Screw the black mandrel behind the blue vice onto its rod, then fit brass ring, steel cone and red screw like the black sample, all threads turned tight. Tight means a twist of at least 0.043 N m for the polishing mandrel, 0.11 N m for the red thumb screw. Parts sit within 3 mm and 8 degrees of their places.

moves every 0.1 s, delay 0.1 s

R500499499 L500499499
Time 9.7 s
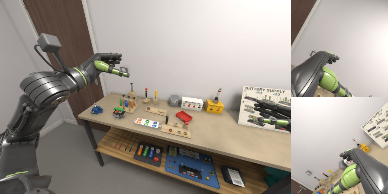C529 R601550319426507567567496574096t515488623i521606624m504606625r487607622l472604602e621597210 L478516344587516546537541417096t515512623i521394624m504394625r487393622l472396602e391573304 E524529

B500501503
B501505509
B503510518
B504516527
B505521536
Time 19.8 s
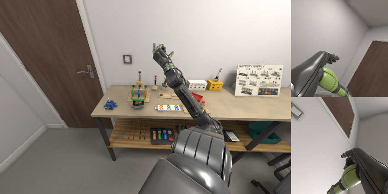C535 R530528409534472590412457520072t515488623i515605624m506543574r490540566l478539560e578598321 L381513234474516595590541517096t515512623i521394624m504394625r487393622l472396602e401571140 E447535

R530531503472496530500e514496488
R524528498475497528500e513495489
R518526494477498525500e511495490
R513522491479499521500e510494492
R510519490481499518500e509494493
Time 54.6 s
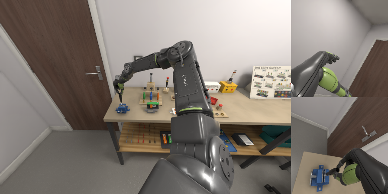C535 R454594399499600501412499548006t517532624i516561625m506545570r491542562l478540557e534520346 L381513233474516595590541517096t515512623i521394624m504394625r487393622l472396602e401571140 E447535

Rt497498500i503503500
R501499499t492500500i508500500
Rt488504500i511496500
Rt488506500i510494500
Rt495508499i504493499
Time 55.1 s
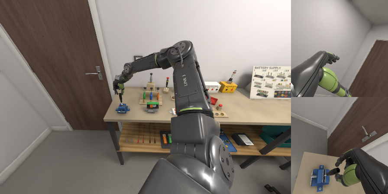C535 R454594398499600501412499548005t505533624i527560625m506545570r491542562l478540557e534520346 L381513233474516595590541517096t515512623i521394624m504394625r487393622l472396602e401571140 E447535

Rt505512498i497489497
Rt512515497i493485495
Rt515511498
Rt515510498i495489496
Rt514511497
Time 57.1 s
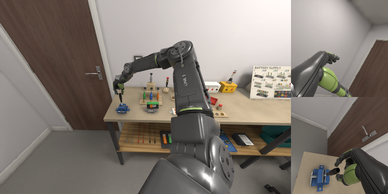C535 R454594398499600501412499548003t504535624i528560625m506545570r491542562l478540557e534520346 L381513233474516595590541517096t515512623i521394624m504394625r487393622l472396602e401571140 E447535

Rt510514497i494486495
Rt513516496i493484494
Rt514510498i495489496
Rt514511497
Rt514512496
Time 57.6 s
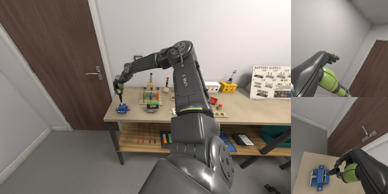C535 R454594399499600501412499548000t508537625i524556625m506545570r491542562l478540557e534520346 L381513233474516595590541517096t515512623i521394624m504394625r487393622l472396602e401571140 E447535

Rt513514495i496487494
Rt512516494i495486493
Rt512517493i496485493
Rt510519493
Rt509520492i500483493
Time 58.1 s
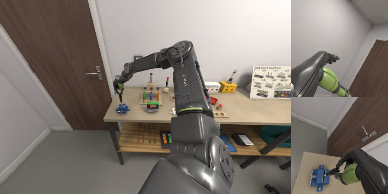C535 R454594399499600501412499548003t514534625i519559625m506545570r491542562l478540557e534520346 L381513233474516595590541517096t515512623i521394624m504394625r487393622l472396602e401571140 E447535

hold
Rt503499499i497502499
Rt502496500i497504500
Ri498504500
Rt496498500i503502500
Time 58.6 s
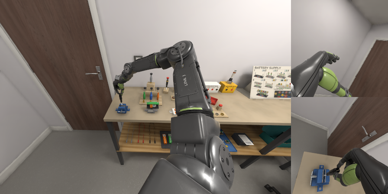C535 R454594398499600501412499548008t517531624i516563625m506545570r491542562l478540557e534520346 L381513233474516595590541517096t515512623i521394624m504394625r487393622l472396602e401571140 E447535

Rt491501500i509500500
Rt487504500i511496500
Rt489506500i509495500
Rt498508499i503492499
Rt507513498i496488497
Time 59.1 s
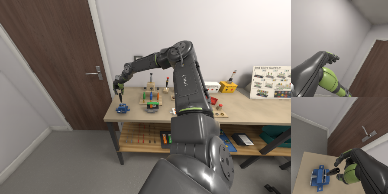C535 R454594398499600501412499548000t503536624i528558625m506545570r491542562l478540557e534520346 L381513233474516595590541517096t515512623i521394624m504394625r487393622l472396602e401571140 E447535

Rt513516496i493484494
Rt515510498i494488496
Rt514510498i495489496
Rt514511497i496488495
Rt513514495i496487494
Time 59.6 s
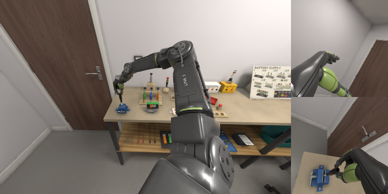C535 R454594399499600501412499548000t509536625i523557625m506545570r491542562l478540557e534520346 L381513233474516595590541517096t515512623i521394624m504394625r487393622l472396602e401571140 E447535

Rt512516494i496486493
Rt511517493i496485493
Rt510518493
Rt509519492
Rt508520492
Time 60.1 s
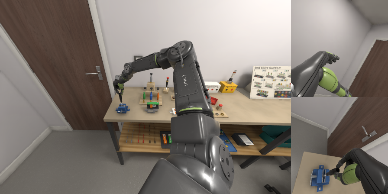C535 R454594399499600501412499548003t515534625i517559625m506545570r491542562l478540557e534520346 L381513233474516595590541517096t515512623i521394624m504394625r487393622l472396602e401571140 E447535

Rt502500499i499501499
Rt501497500i498503500
Rt500496500i498504500
Rt498497500i501503500
Rt493499500i507501500
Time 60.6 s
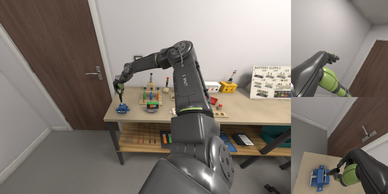C535 R454594398499600501412499548009t516530624i516564625m506545570r491542562l478540557e534520346 L381513233474516595590541517096t515512623i521394624m504394625r487393622l472396602e401571140 E447535

Rt489503500i511497500
Rt488506500i511494500
Rt494508499i505493499
Rt503511499i498490498
Rt511515497i493485495
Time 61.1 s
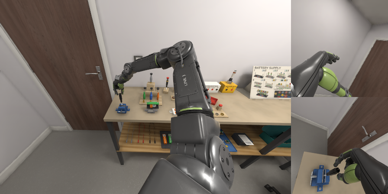C535 R454594398499600501412499548000t504538624i527556624m506545570r491542562l478540557e534520346 L381513233474516595590541517096t515512623i521394624m504394625r487393622l472396602e401571140 E447535

Rt513516496i493485494
Rt515510498i496489496
Rt515511497i497489495
Rt515513496i497488495
R500500499t513514494i495486493
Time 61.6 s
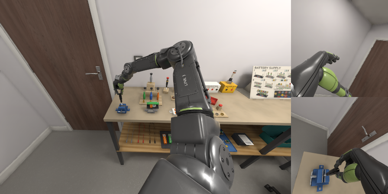C535 R454594399499600501412499548000t509537625i524557625m506545570r491542562l478540557e534520346 L381513233474516595590541517096t515512623i521394624m504394625r487393622l472396602e401571140 E447535

Rt512516494
Rt511517493
Rt511519493i498484493
Rt510520492i498483493
hold
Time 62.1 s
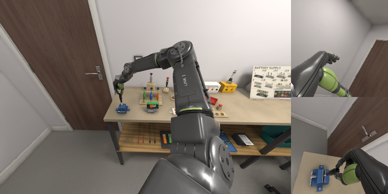C535 R454594399499600501412499548003t515534625i517559625m506545570r491542562l478540557e534520346 L381513233474516595590541517096t515512623i521394624m504394625r487393622l472396602e401571140 E447535

Rt502499499i498502500
Rt501496499i500505500
Rt499496500
Rt495498500i505503500
Rt490502500i510499500
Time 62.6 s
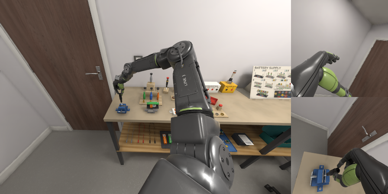C535 R454594398499600501412499548010t515530624i517564625m506545570r491542562l478540557e534520346 L381513233474516595590541517096t515512623i521394624m504394625r487393622l472396602e401571140 E447535

Rt488506500i512495500
Rt492507500i508494500
Rt500509499i501491498
Rt508513498i494487496
Rt513516496i493484494
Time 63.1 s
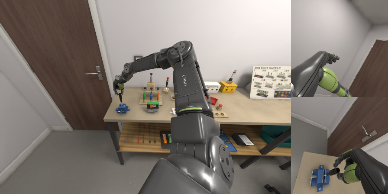C535 R454594399500600501412499548000t505538624i527555624m506545570r491542562l478540557e534520346 L381513233474516595590541517096t515512623i521394624m504394625r487393622l472396602e401571140 E447535

Rt515511498i495489496
Rt514511497
Rt514512496i495488494
Rt512515495
Rt512516494i495486493
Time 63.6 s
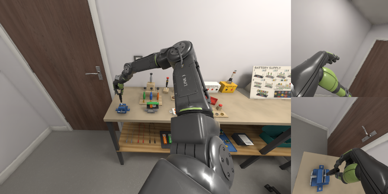C535 R454594399499600501412499548001t511535625i524556625m506545570r491542562l478540557e534520346 L381513234474516595590541517096t515512623i521394624m504394625r487393622l472396602e401571140 E447535

Rt511518493i495486493
Rt511519492
hold
Ri500483493
Rt500500499i497501500
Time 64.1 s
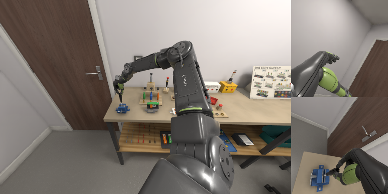C535 R454594399499600501412499548003t518534625i517559625m506545570r491542562l478540557e534520346 L381513233474516595590541517096t515512623i521394624m504394625r487393622l472396602e401571140 E447535

Rt499497499i498504500
Rt499496500i499505500
Rt497498500i503503500
Rt492500500i508501500
Rt487504500i511497500
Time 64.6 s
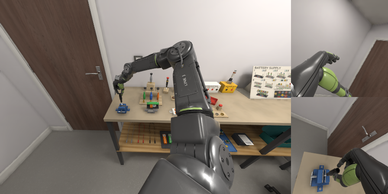C535 R454594399499600501412499548009t514530624i519564625m506545570r491542562l478540557e534520346 L381513233474516595590541517096t515512623i521394624m504394625r487393622l472396602e401571140 E447535

Rt488506500i510494500
Rt496508499i504493499
R501499499t506512498i497489497
Rt512516497i493484495
Rt515511498i494488496
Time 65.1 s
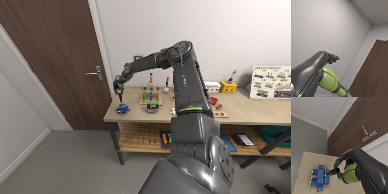C535 R454594399499600501412499548000t505539624i526555624m506545570r491542562l478540557e534520346 L381513233474516595590541517096t515512623i521394624m504394625r487393622l472396602e401571140 E447535

hold
Rt514511497
Rt513514495i496487494
Rt513516494
Ri496485493
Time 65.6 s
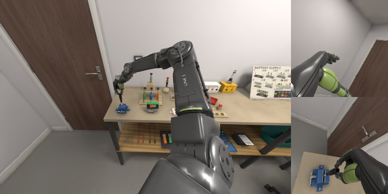C535 R454594399499600501412499548001t510535625i522558625m506545570r491542562l478540557e534520346 L381513233474516595590541517096t515512623i521394624m504394625r487393622l472396602e401571140 E447535

Rt511518493
hold
Rt509520492
Rt503500499i497501499
Rt502498499i497503499
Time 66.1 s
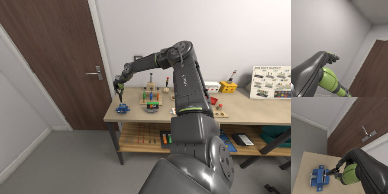C535 R454594399499600501412499548004t515534624i518560625m506545570r491542562l478540557e534520346 L381513233474516595590541517096t515512623i521394624m504394625r487393622l472396602e401571140 E447535

Rt502496499i497505499
Rt500497500i501503500
Rt494499500i505501500
Rt489502500i510498500
Rt488506500i511495500
